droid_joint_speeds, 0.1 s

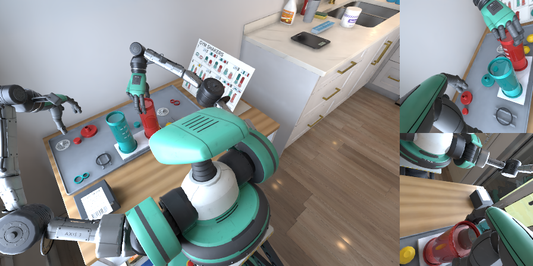R joints 130 8 -80 41 133 -114 -83, 566 -20 205, 0 -1 -100, -71 70 -1, 65, tips 15 6 124, 24 86 125, 6 86 125, -10 40 59, -21 40 53. L joints 138 56 -75 82 107 -91 -5, 572 254 281, 0 -1 -100, -77 64 -1, 86, tips 16 4 124, 23 -97 125, 6 -97 125, -10 -40 66, -21 -39 59. Torso joints 83. Base. Camera -116 193 786, 53 -39 -75, -61 -79 -2

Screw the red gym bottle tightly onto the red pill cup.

[0.00, 0.38, 0.02, 0.60, -0.06, 0.57, 0.89, 0.48, 0.000, 0.000, 0.000, 0.000, 0.000, 0.000, 0.000, 0.000, 0.000, 0.000, 0.000, 0.000, 0.000, 0.000, 0.000, 0.00, 0.01, 0.00, 0.00, 0.00, 0.00, 0.00, 0.10, 0.000, 0.000, 0.000, 0.000, 0.000, 0.000, 0.000, 0.000, 0.000, 0.000, 0.000, 0.000, 0.000, 0.000, 0.000, -0.001, 0.000, 0.000, 0.00]
